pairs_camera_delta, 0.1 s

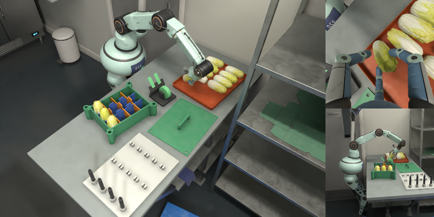R 174 -206 1616, -19 2 98, 80 59 14, 49, tips 0 -31 145, 29 15 146, -30 15 146. Base. Camera 1152, 1 -67 -74

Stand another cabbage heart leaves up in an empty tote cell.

position x=-9 y=-9 z=-4 rotation rx=+0.1 ry=-0.2 rz=+0.0 grip=-16 thumb thumb_x=+0 thumb_y=+1 thumb_z=+0 index index_x=-6 index_y=-2 index_z=-1 middle middle_x=+7 middle_y=-2 middle_z=-1 | base forward=+0 left=+0 turn_left=+0.0
